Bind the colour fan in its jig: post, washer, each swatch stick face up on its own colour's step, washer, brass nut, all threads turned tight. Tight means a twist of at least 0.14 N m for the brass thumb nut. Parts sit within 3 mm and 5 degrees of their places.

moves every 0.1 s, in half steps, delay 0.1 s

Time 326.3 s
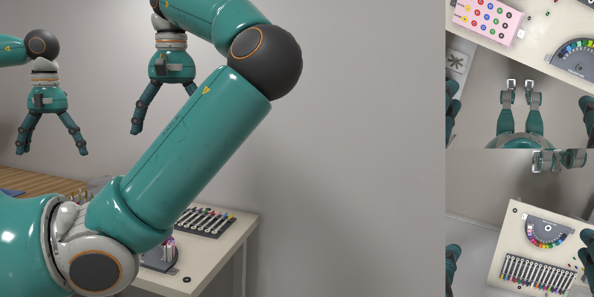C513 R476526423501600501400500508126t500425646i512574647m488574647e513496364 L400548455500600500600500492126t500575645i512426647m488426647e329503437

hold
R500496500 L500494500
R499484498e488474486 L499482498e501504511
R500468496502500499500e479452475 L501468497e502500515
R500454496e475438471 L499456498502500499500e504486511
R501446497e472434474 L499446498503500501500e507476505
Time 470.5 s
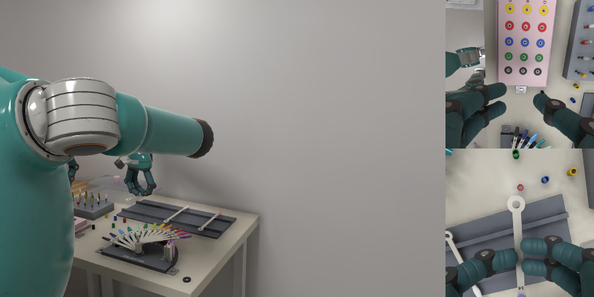C513 R438596510500600500426500567002t500489630i512509631m488509630e487540453 L391580479500600500543500590029t500524646i512478647m488478647e321501497

R547500381499544498500
R545502382497544499500
R545502382498544501500
R545502382498544501500
R544500385499544498500
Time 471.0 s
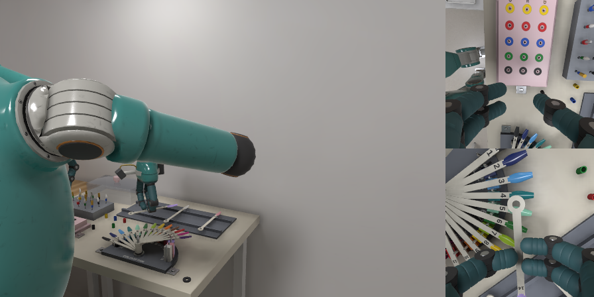C513 R451596479500600501459499591002t500489630i512509631m488509630e509544431 L391580479500600500543500590029t500524646i512478647m488478647e321501497

R543500390499542498500e554480409
R535504410497534499500
R523510438498524501500
R512508468498512501500
R504506488
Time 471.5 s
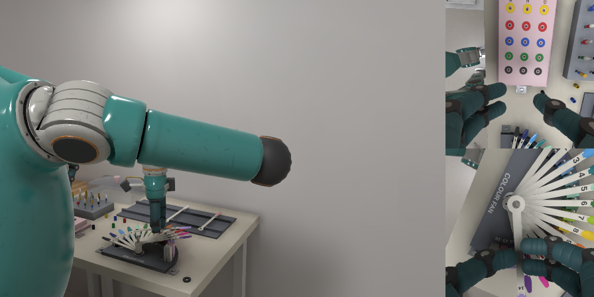C513 R460596454500600500489500599002t500489630i512509631m488509630e521540409 L391580479500600500543500590029t500524646i512478647m488478647e321501497

hold
hold
hold
R501504502
R501508502
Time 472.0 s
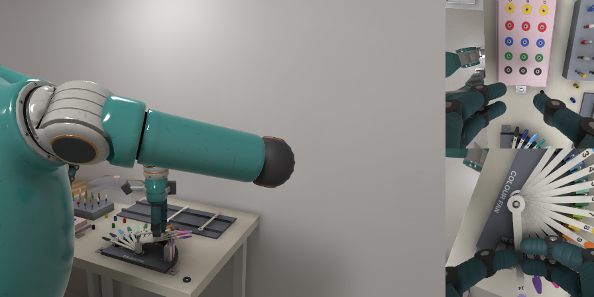C513 R461597452500600500493500600002t500489630i512509631m488509630e522540407 L391580479500600500543500590029t500524646i512478647m488478647e321501497

R501510502
R500510500
R500510500
R500514500
R500516500
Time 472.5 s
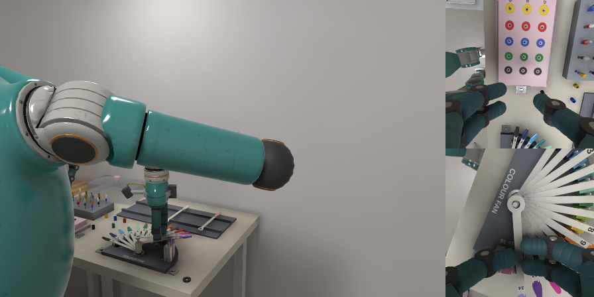C513 R462600452500600500493500600002t500489630i512509631m488509630e522541407 L391580479500600500543500590029t500524646i512478647m488478647e321501497

R499514498
R499508498
R500504500
hold
hold
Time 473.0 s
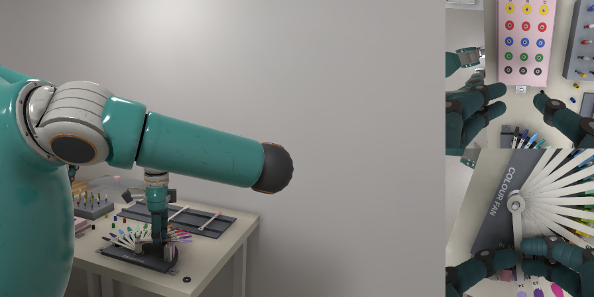C513 R461603452500600500493500600002t500489630i512509630m488509630e521543407 L391580479500600500543500590029t500524646i512478647m488478647e321501497

Rt500503498i500498499
Rt500501500i500499500m500499500
Rt500499500i500501500m500501500
Rt500498500i500502500m500502500
Rt500496500i500504500m500504500
hold
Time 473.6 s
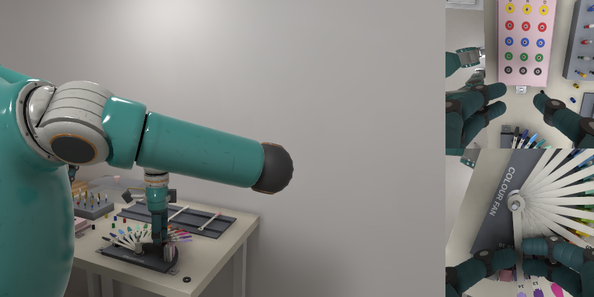C513 R461603452500600500493500600005t500488630i512510630m488510630e521543407 L391580479500600500543500590029t500524646i512478647m488478647e321501497

hold
hold
R501496502500498500500t500502499i500499500m500499500
R505478507500488500500t500502500
R512464518500474500500
R534472549500456500500
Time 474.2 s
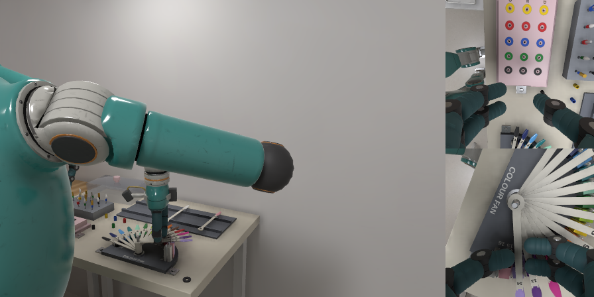C513 R462602452500600500491500600009t500486629i512512631m488512631e522542407 L391580479500600500543500590029t500524646i512478647m488478647e321501497

R555490584498442501500
R566502600499436503500
R569504603499434503500
R571504604501434502500
R569506601500434500500
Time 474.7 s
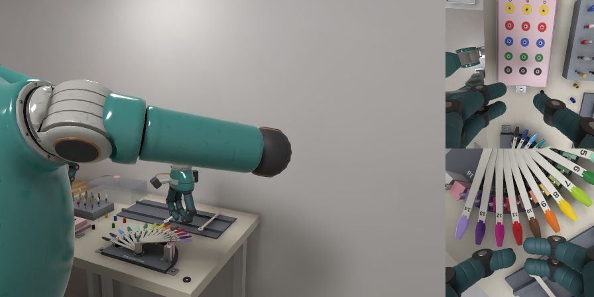C513 R476597474499600499442500581007t500487630i512512630m488512630e521536413 L391580479500600500543500590029t500524646i512478647m488478647e321501497

R560516587500440500500
R547528572501450502500
R529542543502468499500
R512544518
R502530503502498499500
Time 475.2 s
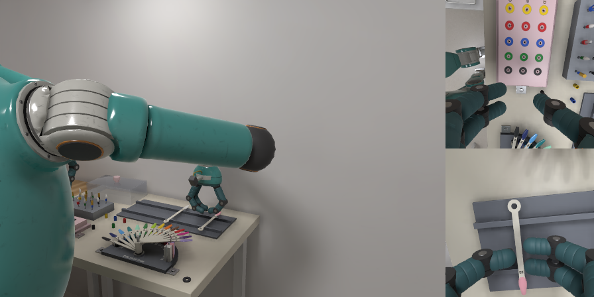C513 R490603495499600499411500545007t500487630i512512630m488512630e515538424 L391580479500600500543500590029t500524646i512478647m488478647e321501497

hold
hold
hold
R502508499
R503514501500498500500
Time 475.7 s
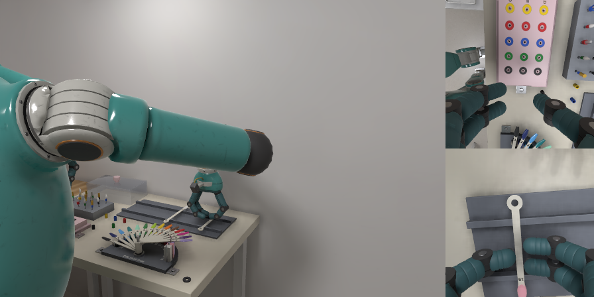C513 R491607495500600500410500545007t500487630i512512630m488512630e514540425 L391580479500600500543500590029t500524646i512478647m488478647e321501497

R502516499
R500512500
hold
R500502500
hold
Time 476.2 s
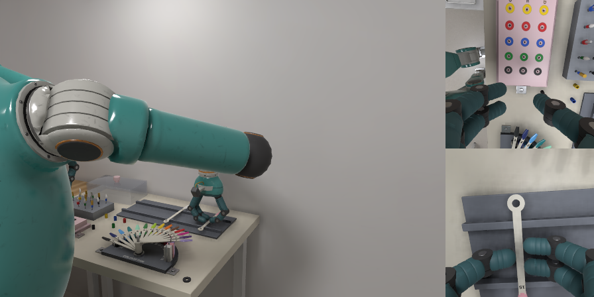C513 R491610495500600500410500544007t500487630i512512630m488512630e514541425 L391580479500600500543500590029t500524646i512478647m488478647e321501497

hold
Rt500504500i500496500m500496500
Rt500505500i500495500m500495500
Ri500495500m500495500
Rt500500499i500499500m500499500
Rt500502497i500498498m500498498
Rt500504496i500497497m500497497
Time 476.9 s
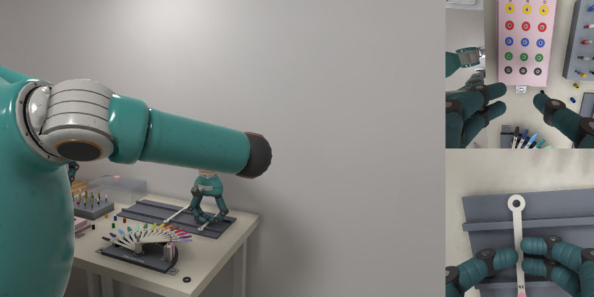C513 R491610495500600500410500544002t500490631i512509631m488509631e514541424 L391580479500600500543500590029t500524646i512478647m488478647e321501497

R500498500
R500482500500504500500
R499464498500512500500
R494444492500530500500i500497499m500497499
R485434479499548498500
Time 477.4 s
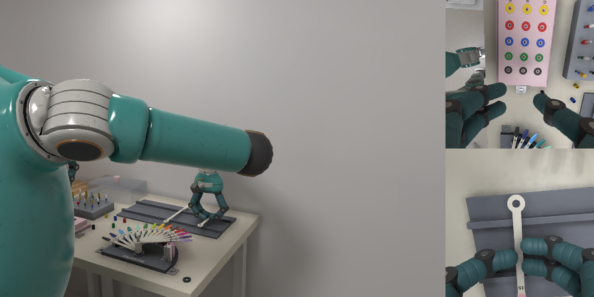C513 R491606495500600500412500547002t500489630i512509630m488509630e515540424 L391580479500600500543500590029t500524646i512478647m488478647e321501497

R468448454501558497500e521474474
R453474428502562499500
R443492410500562500500
R442498404499562498500
R439500404499564498500
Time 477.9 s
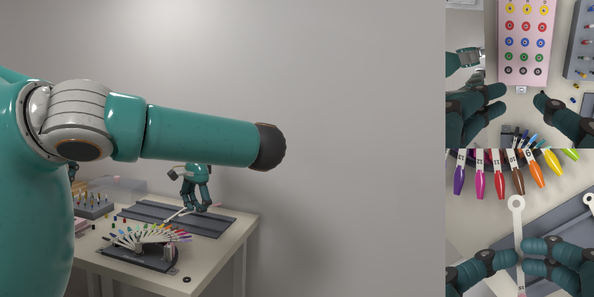C513 R481595480500600501446499584002t500490629i512509631m488509631e520535416 L391580479500600500543500590029t500524646i512478647m488478647e321501497

R437500405500564500500
R440500405500562500500
R444502412500556500500
R459506436498542501500
R474510462498528501500
